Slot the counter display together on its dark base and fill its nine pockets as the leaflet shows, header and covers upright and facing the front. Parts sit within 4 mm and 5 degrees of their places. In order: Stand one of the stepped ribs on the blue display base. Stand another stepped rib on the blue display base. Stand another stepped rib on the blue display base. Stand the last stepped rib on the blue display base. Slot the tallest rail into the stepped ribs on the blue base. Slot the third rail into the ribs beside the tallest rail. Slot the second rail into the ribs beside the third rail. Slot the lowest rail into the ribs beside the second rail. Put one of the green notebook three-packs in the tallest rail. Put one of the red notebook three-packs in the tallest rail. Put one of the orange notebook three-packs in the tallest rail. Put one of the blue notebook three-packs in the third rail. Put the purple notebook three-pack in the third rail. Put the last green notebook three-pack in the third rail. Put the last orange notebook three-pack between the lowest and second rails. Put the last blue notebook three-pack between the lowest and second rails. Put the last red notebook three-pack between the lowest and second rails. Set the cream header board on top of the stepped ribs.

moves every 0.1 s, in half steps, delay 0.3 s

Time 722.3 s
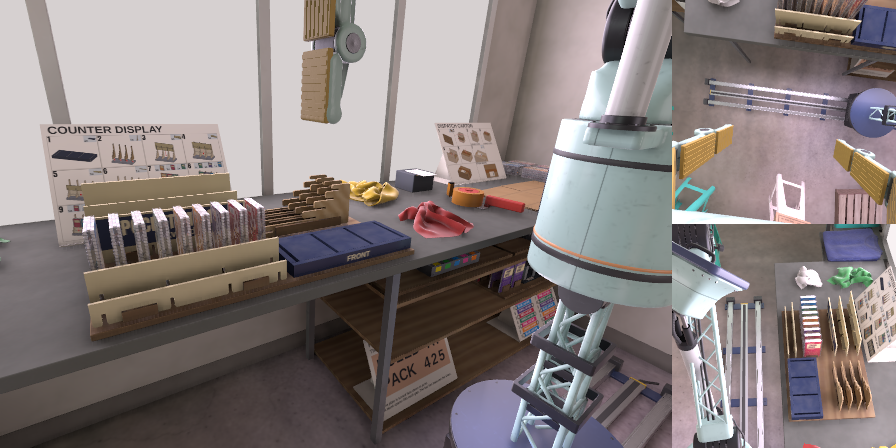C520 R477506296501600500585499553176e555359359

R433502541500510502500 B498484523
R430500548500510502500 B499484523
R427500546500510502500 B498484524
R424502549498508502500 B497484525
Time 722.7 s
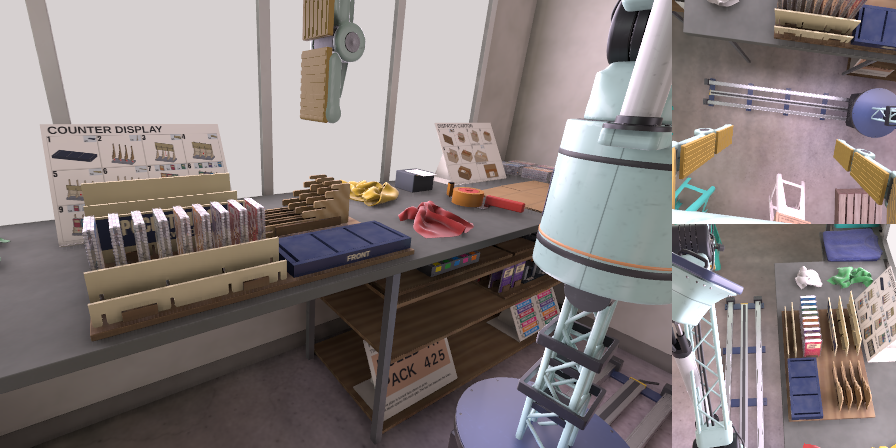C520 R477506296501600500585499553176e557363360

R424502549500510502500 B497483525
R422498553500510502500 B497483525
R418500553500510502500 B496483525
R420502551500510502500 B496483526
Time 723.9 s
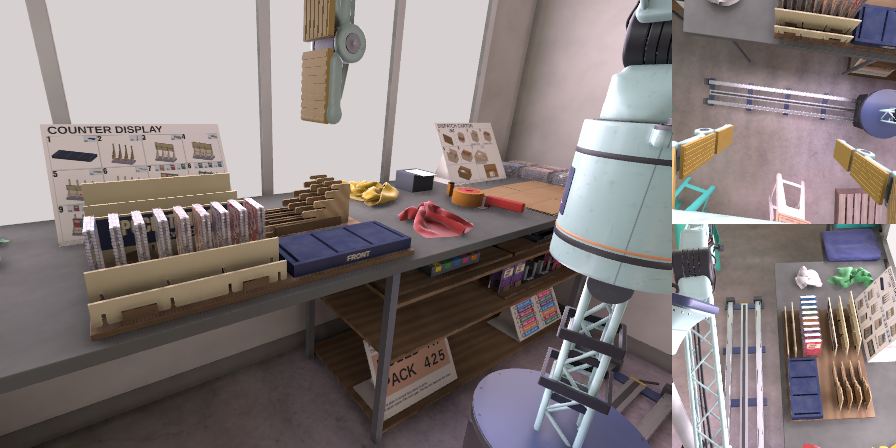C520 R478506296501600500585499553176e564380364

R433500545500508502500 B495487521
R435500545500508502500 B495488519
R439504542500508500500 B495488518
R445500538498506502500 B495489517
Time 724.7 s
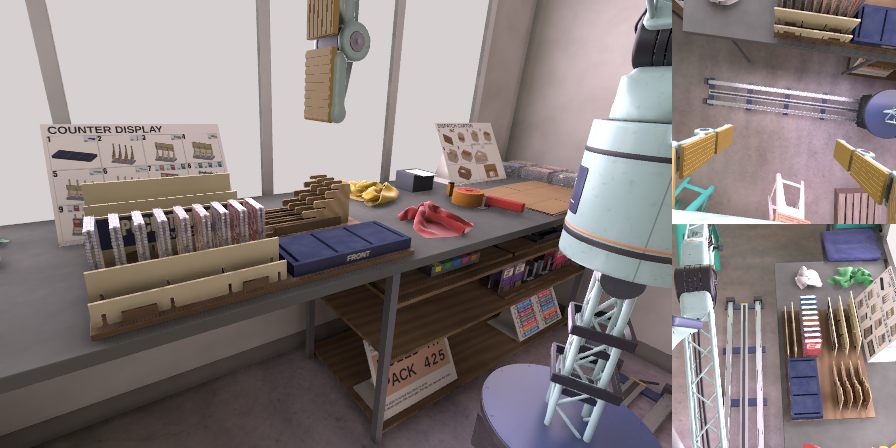C520 R478506296501600500585499553176e568393366

R469500522500504500500 B497494510
R474500518 B498496508
R480502513500502500500 B498497506
R487500508 B498497504
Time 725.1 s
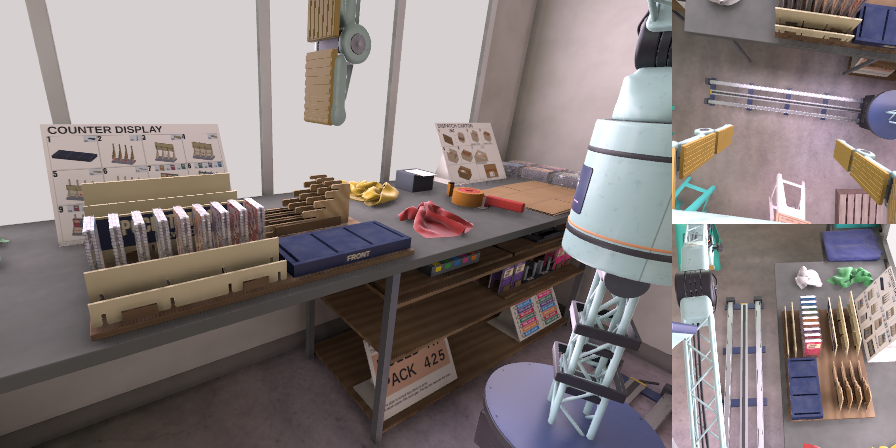C520 R478506295500600500585500553176e569398367

R491500507
B500499501
R498502500500502500500
hold
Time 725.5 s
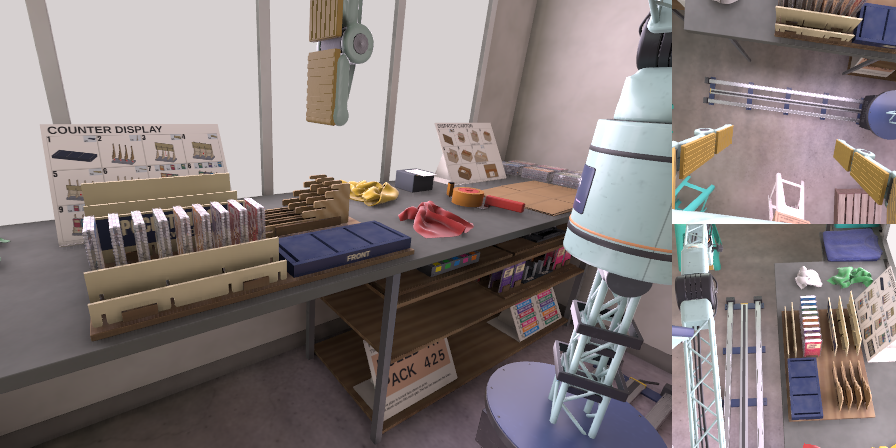C520 R478506295500600500584500554176e570401367

hold
hold
hold
hold
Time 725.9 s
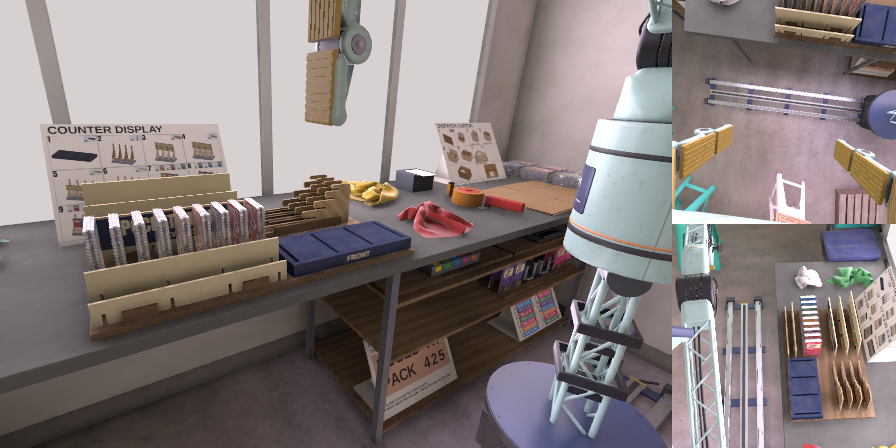C520 R478506295500600500585500553176e570401367

R501506520504494497460
R500512546505488495460
R500520577509480491460
R501522599511472488460
R502526609512470486460
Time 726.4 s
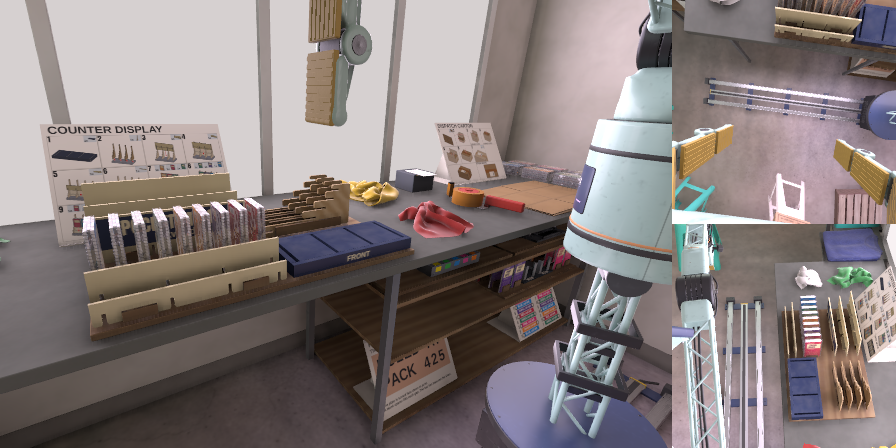C520 R478506296501600501584499554176e569401367

R505526610514470486460
R505526610514470484460
R505528610512470482460
R501526611512472482460
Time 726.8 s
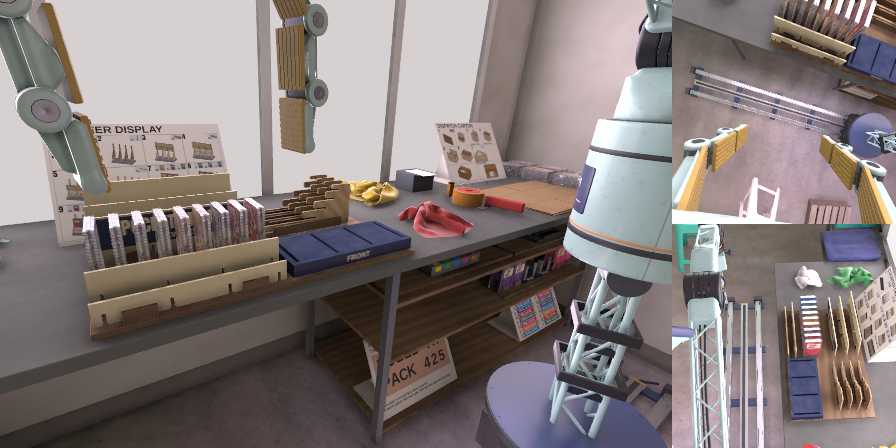C520 R478511315506599508572490568133e566397374

R503526611512472482460
R504528608510472481460
R503528611509472479460
R501528611507474479467
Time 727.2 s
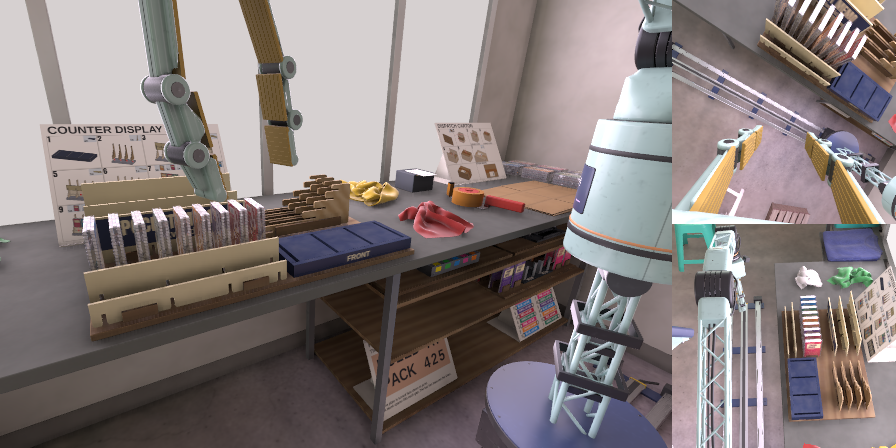C520 R479517338514598517554478581077e562396382

R502528609505474479500
R503526611505474479500
R502528609505474479500
R502528609503474477500
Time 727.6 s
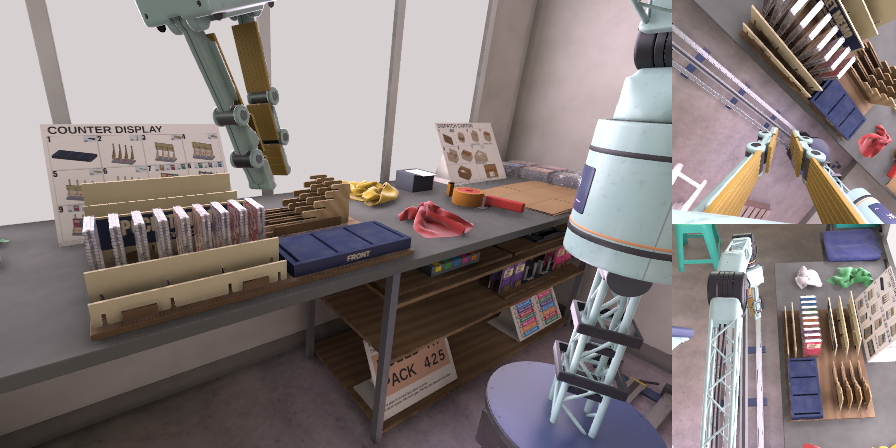C520 R479523360523594525534468589019e556398390

R503526611501474478500
R503526611499476478500
R502528609499476478500
R502528609499478476500
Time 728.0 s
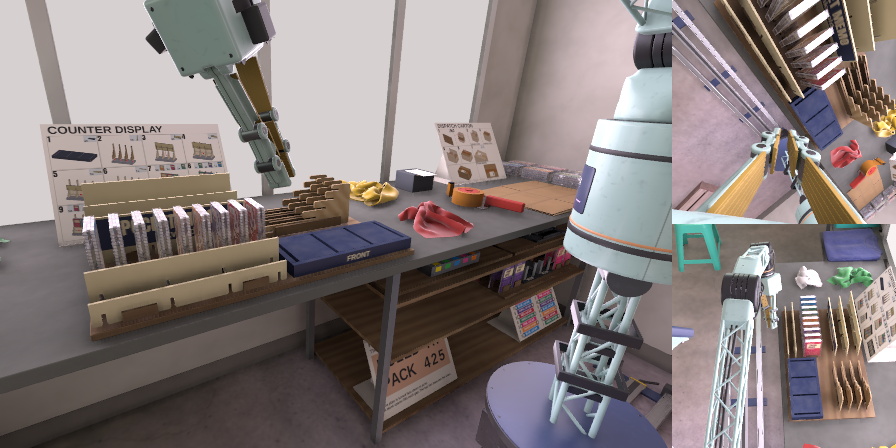C520 R479528383531590531511464593015e550401399

R502528609497478476500
R500528609497478478500
R502528609495478478500
R502528607493480479500
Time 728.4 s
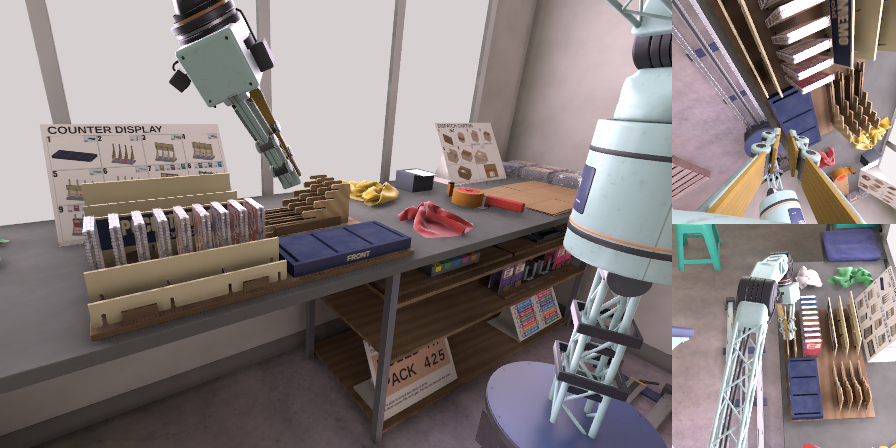C520 R480534406540585535490466594015e544406410

R502526609493480479500
R503528611493480479500
R502528609491480479500
R502528609489482479500
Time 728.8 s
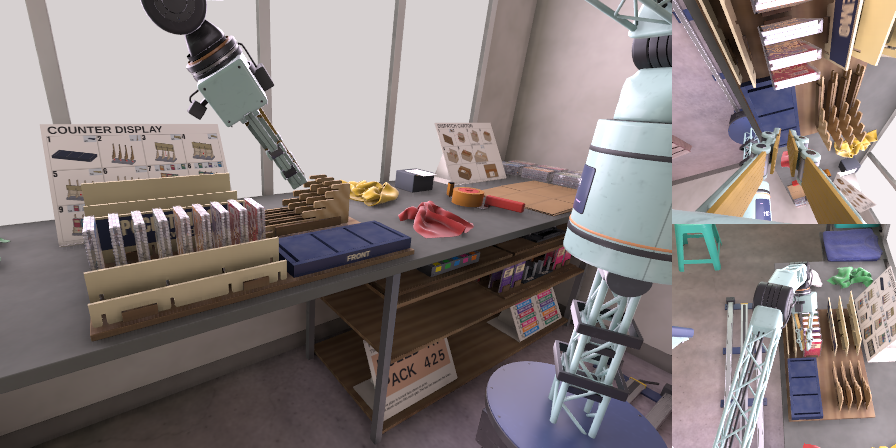C520 R480540428548580537471475592015e538412422

R502528605489484479500
R503524594492484483500
R503522582492486485500
R501514556495490491500
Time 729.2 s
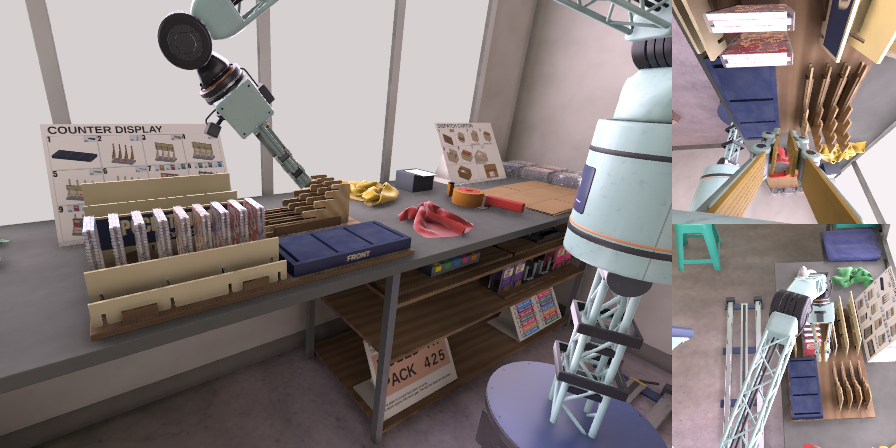C520 R480546451555575538456488589015e533420435

R501510534497494494500
R502504514
hold
hold
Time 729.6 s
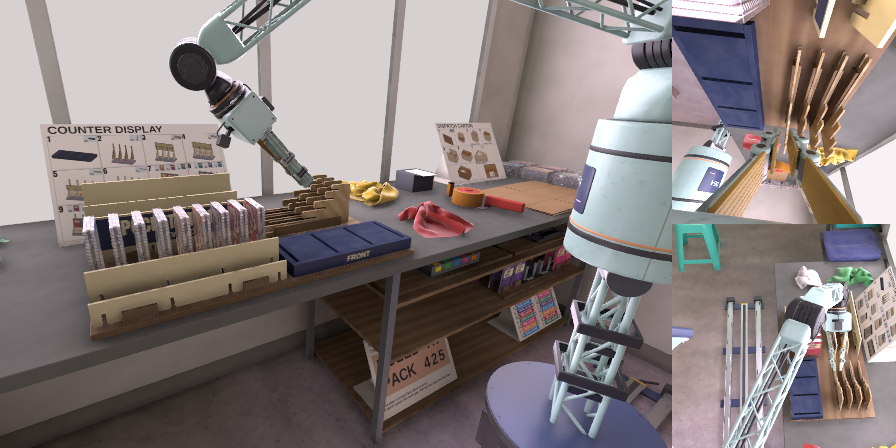C520 R480550469560571537448500585015e530427446

hold
hold
hold
R500510500e500508498
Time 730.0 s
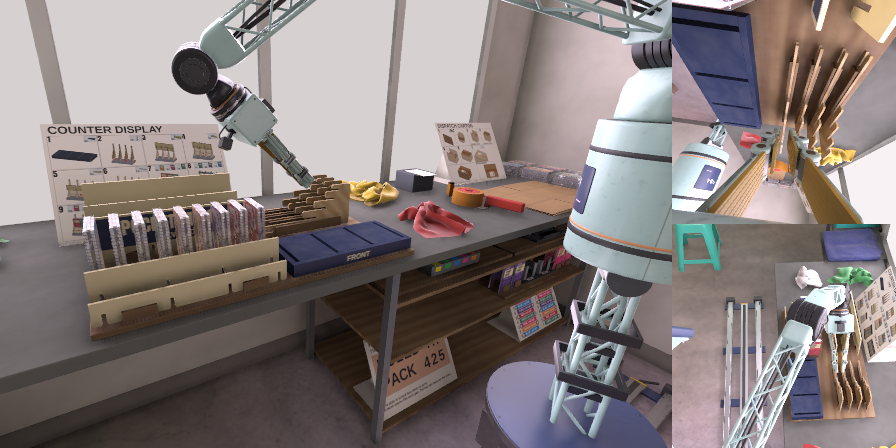C520 R481550470560571538446500584015e530428447

R500526500e500524498
R500544500e500540500
R500548500e500546498
R500542500e500542500
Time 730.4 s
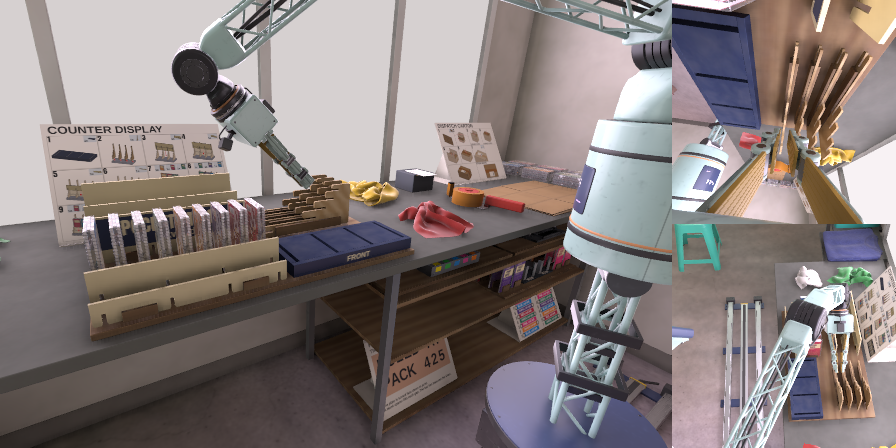C520 R481552470560571538446500584015e530428447

R500534500e502536500
R500522500e504524499
hold
hold
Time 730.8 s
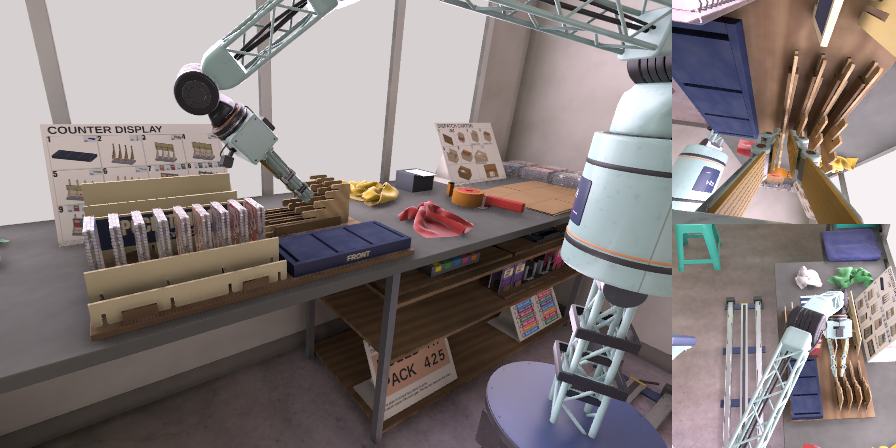C520 R481561470560571538446500584015e529437446

hold
hold
hold
R507508505
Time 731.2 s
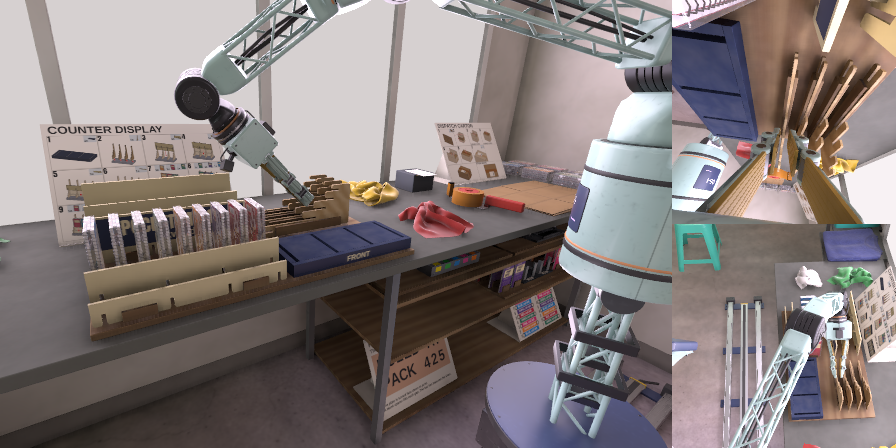C520 R481563470560571538446500584015e530440446

R513516508
R522528515
R527534519500498500500
R531538520
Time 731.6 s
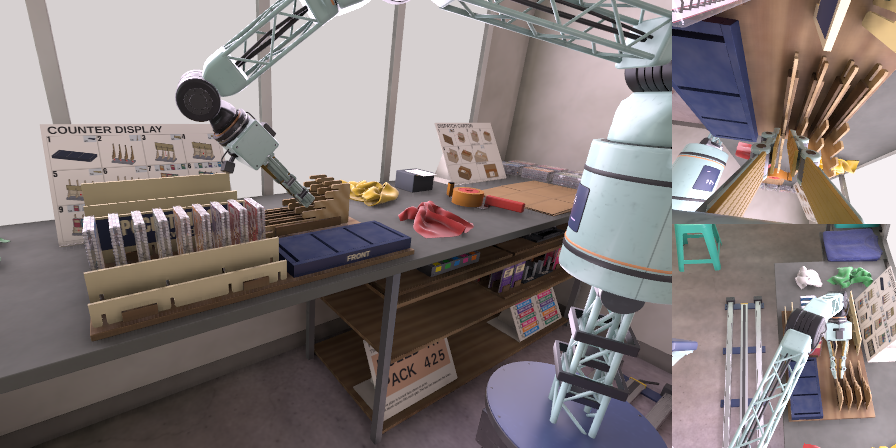C520 R481564471560571538446500584015e530440447

R528536516
R522526511
R513516508
R505506505
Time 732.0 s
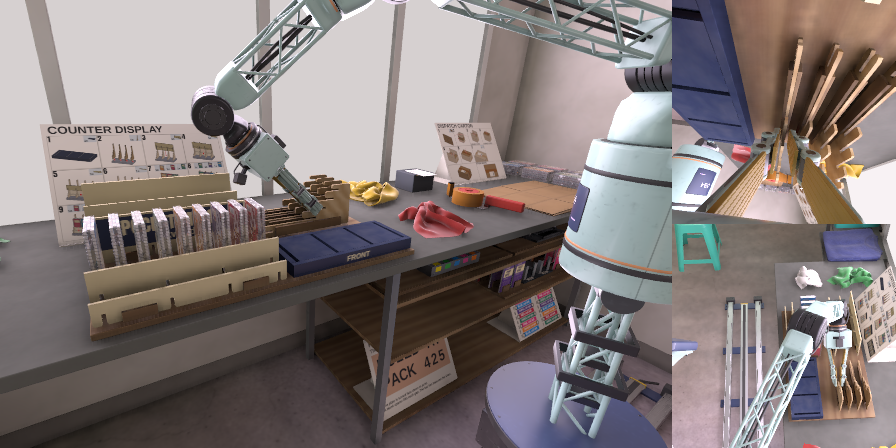C520 R487571475560570539446500584015e530440448

hold
R500500500
R500500500500500500485
R500500500
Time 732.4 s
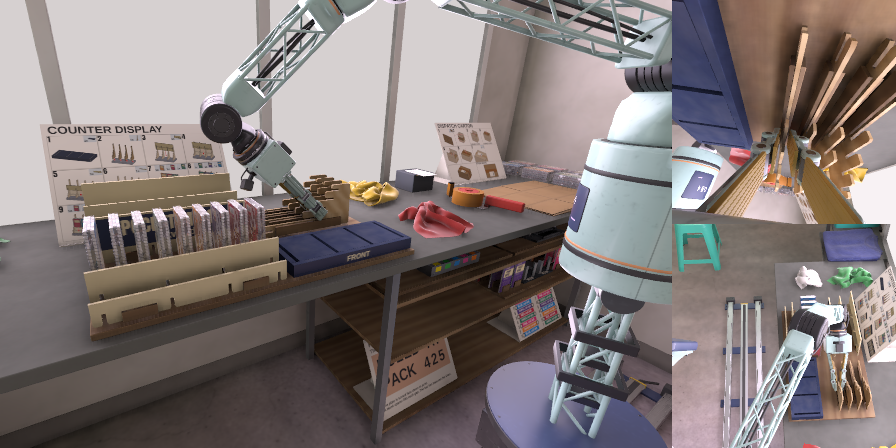C520 R490574476560570539446500584015e530439449

hold
hold
hold
hold
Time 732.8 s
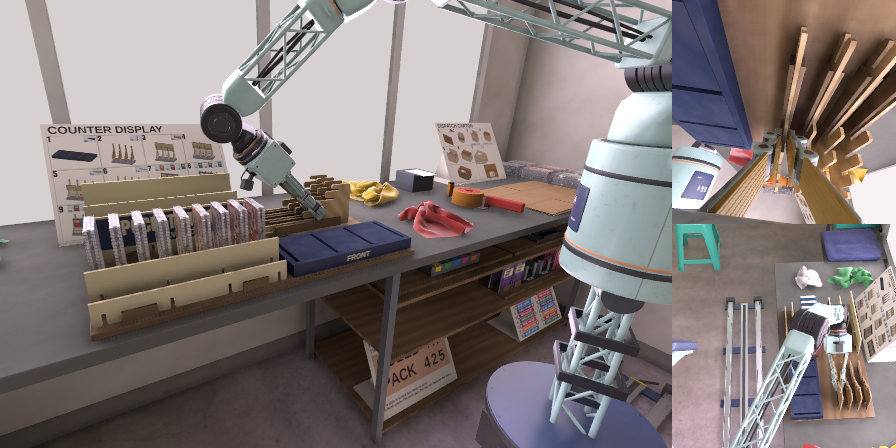C520 R490574476560570539446500584010e530439450

R500496500
R500472500
R502446500498502502500
R513436492493508509500
R526442486486514514500
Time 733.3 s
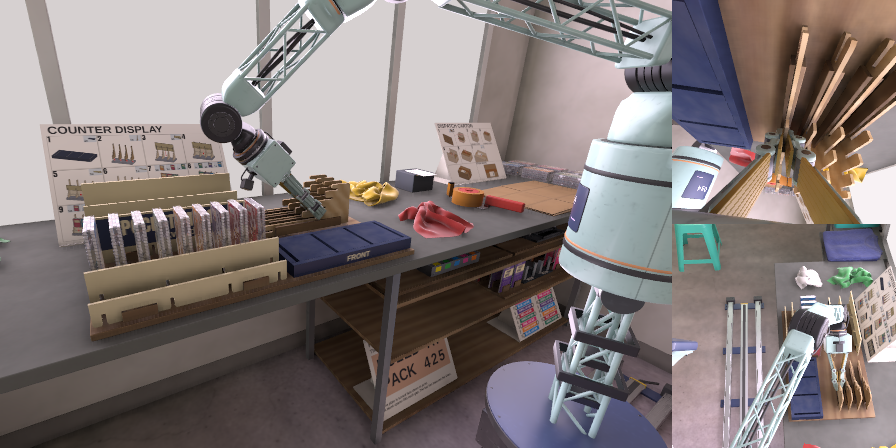C520 R490573476560570539446500584004e530439449

R536454483480522519500
R538462483477528521500
R540468483477530521500
R538472483479532521500
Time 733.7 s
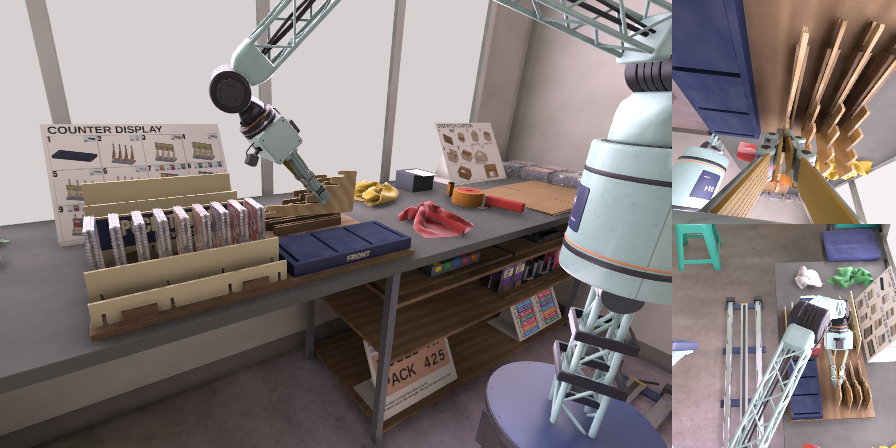C520 R493562474556576532450501587004e534423451

R536474483481532521500
R536476485483534522500
R535478487485534522500
R535480487487534520500
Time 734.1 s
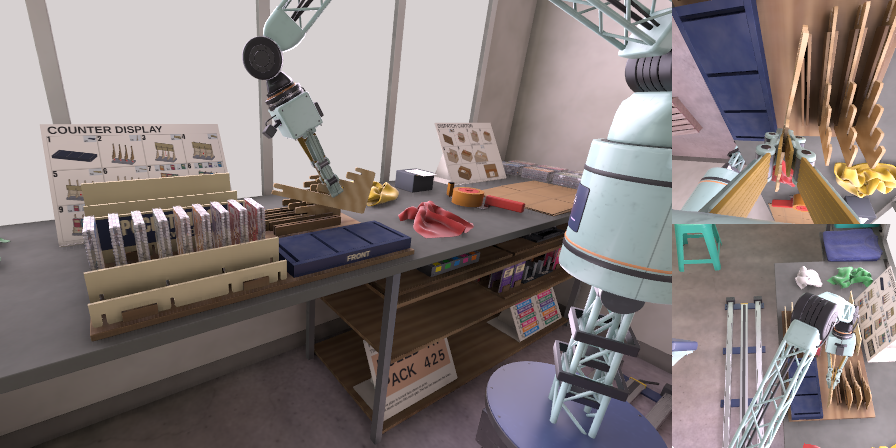C520 R502556471547588510468506595004e544400460

R533482488489534520500
R533482488490536519500
R533484490492536519500
R531486490494536517500
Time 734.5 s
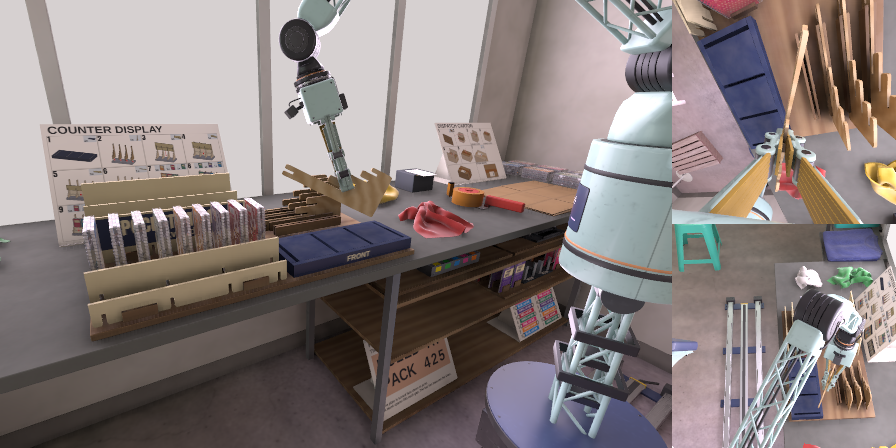C520 R509552468533594493489511599004e555383468

R531488490496536517500
R531488490498536516500
R529488490500536518500
R527490490504536518500
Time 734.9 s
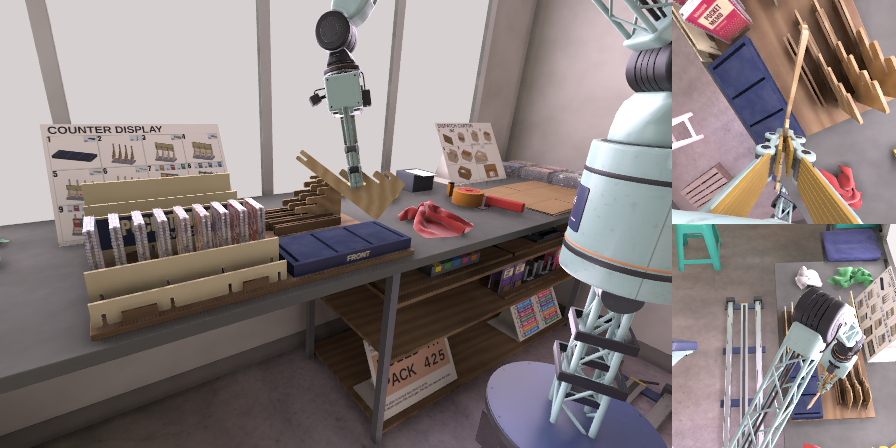C520 R515549466516597483513515598004e565370473

R529492492506536515500
R529494492508534515500
R529494492512534515500
R527496492516532514500
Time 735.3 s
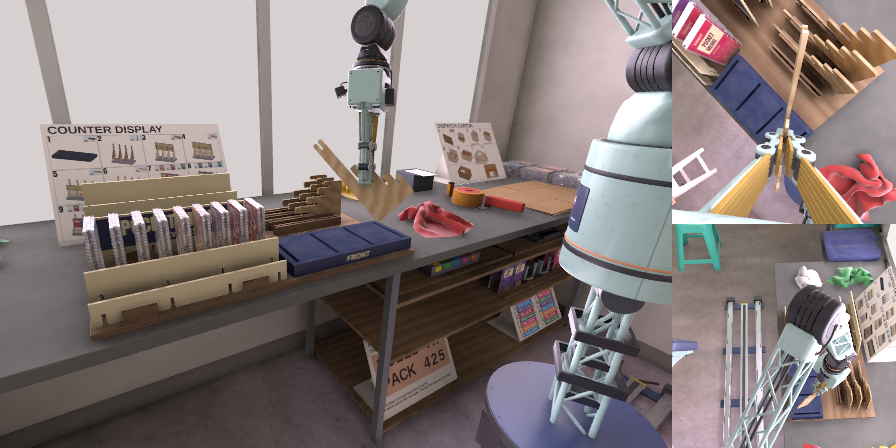C520 R521547464498598482536517592004e575359473

R526496495518532516500
R525500493520530515500
R524502495522526513500
R526508497524522513500
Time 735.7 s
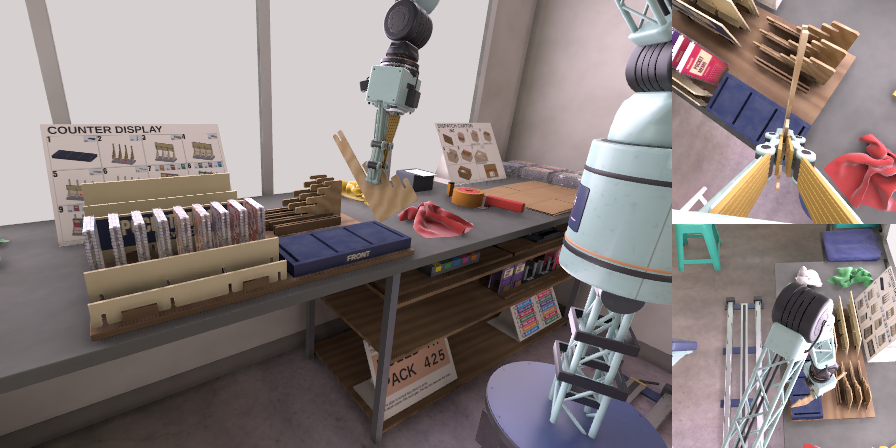C520 R527546463484598492556516582004e582352468

R522508499524520513500
R522506497528520514500
R518502496532522514500
R514502496534520516500
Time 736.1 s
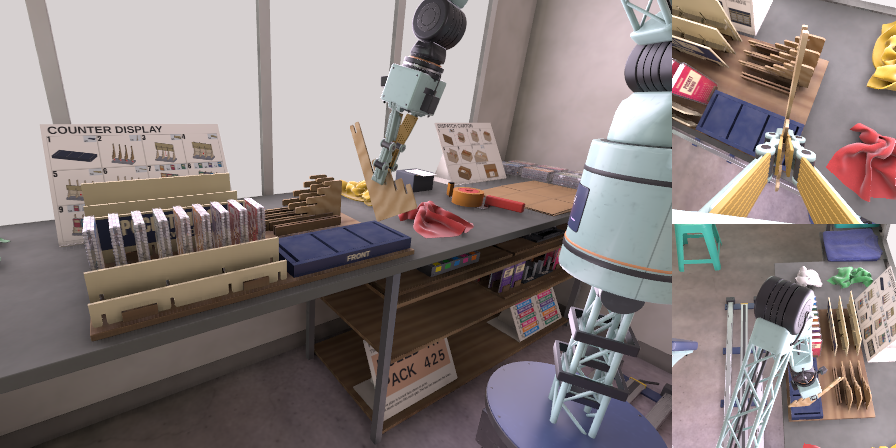C520 R531545462473596510569511572004e585350456

R512502496536518515500
R507502495538516515500
R505502495538516515500
R501506496536514513500
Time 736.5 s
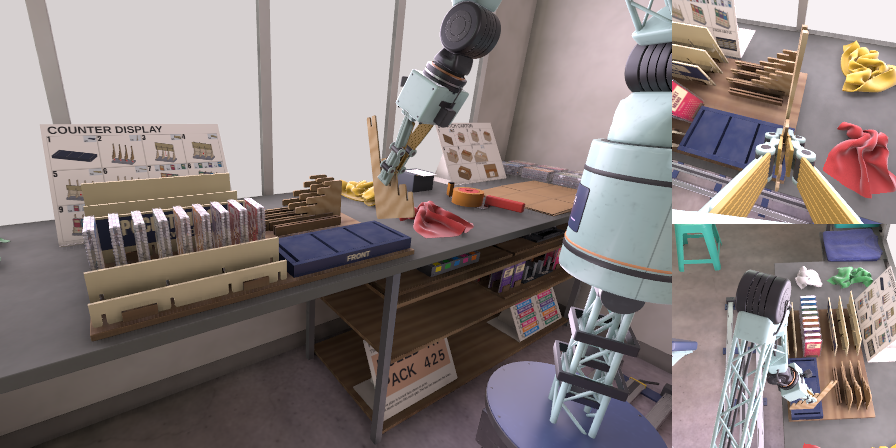C520 R535545462466588533577506563004e582353440

R499518496526510511500
R499532496515506506500
R497534496
R497520496
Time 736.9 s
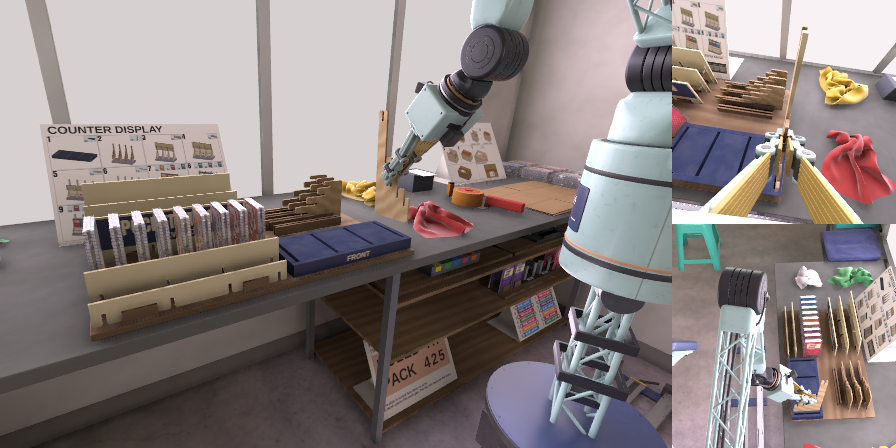C520 R536546462463574556583500555004e577364420

hold
hold
hold
R498506500
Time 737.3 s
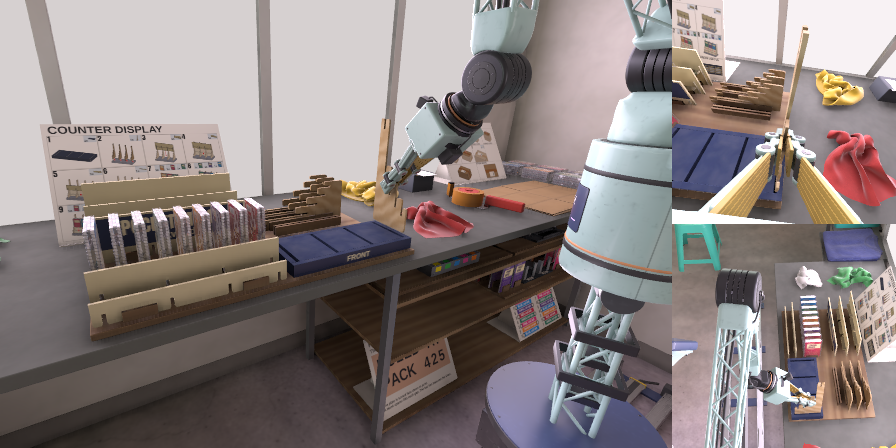C520 R536551461462570560584499554004e571373412

R498512500
R498518500
R498520500500500498500
R500524500
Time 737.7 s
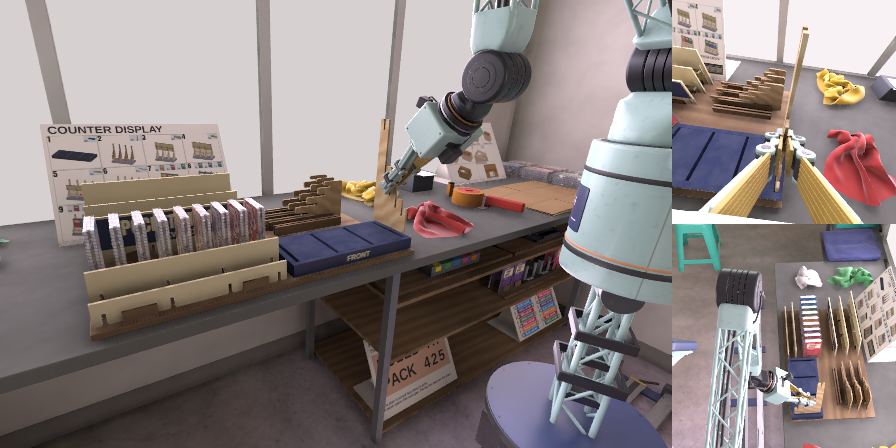C520 R536551461462571560584500554004e571373412

R500526500498500500500
R500522500
R500516500
R500510500
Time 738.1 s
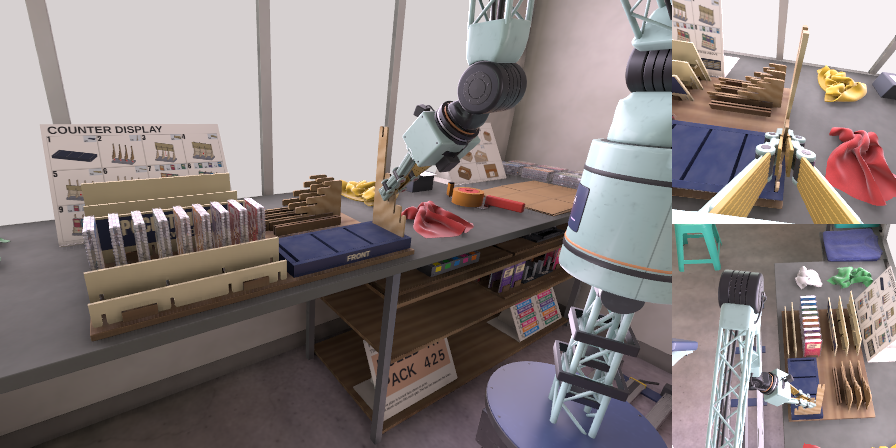C520 R536556462463571560584499554004e568377411

hold
hold
R500502500500500498510
R498502500500500498503
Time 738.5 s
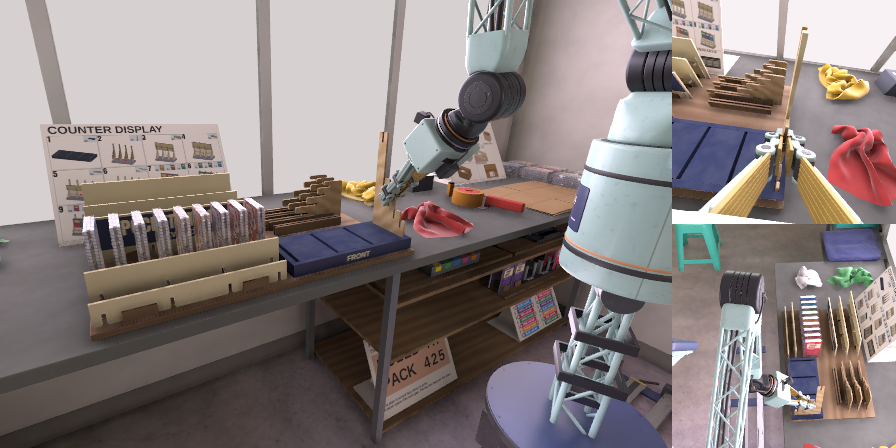C520 R536558462462571559584500554004e566380410

R500500500
R505492493
R510482485
R516466472
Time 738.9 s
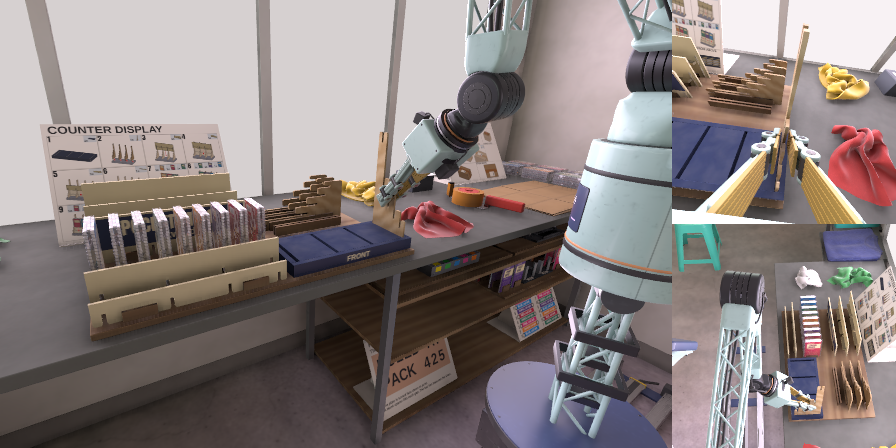C520 R536559462463571560584499554010e565380410

R521456463498500500507
R522452457494498497500
R515458460489496493500
R498470468481492490500
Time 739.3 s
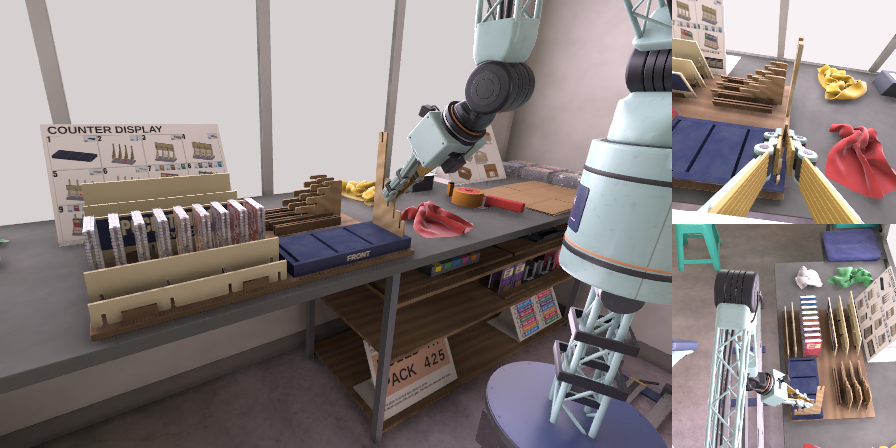C520 R538554457462571559584500554008e569377408

R485484476470486488500
R476492485464484487500
R474492489464482485500
R470492490464480485500
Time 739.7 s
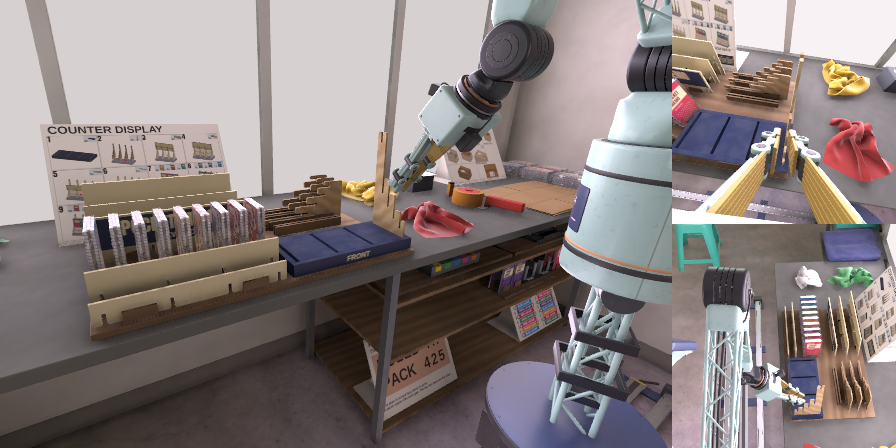C520 R540546449463578550582502558015e580364410

R465494495464480485500
R462494499466478484500
R460494501466476486500
R456494506468474486500
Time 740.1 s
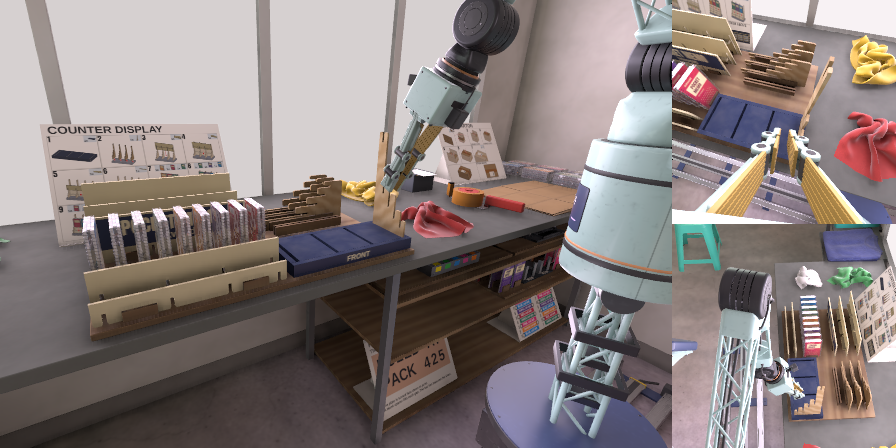C520 R535545447467591527574508567015e585353428

R455494512472472484500
R449494513474470485500
R446494515478468485500
R444496518480466485500
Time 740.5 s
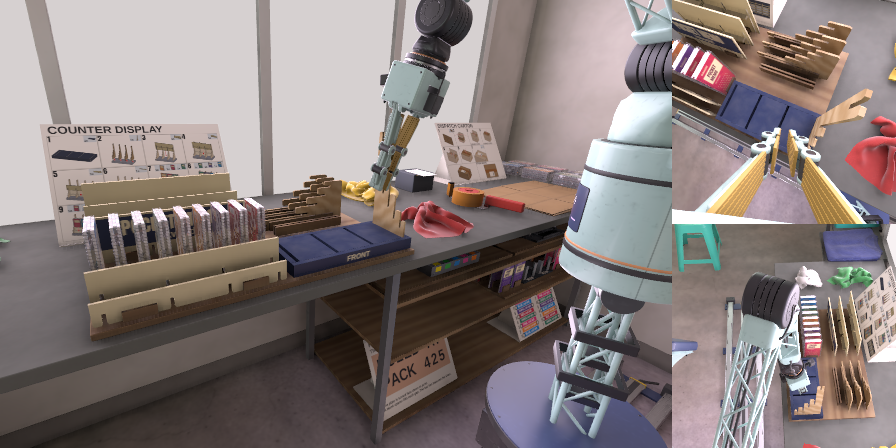C520 R527545447475597502564515576015e585350447

R448502521482466486500
R451506525484466486500
R455508524488464487500
R455510524492464487500
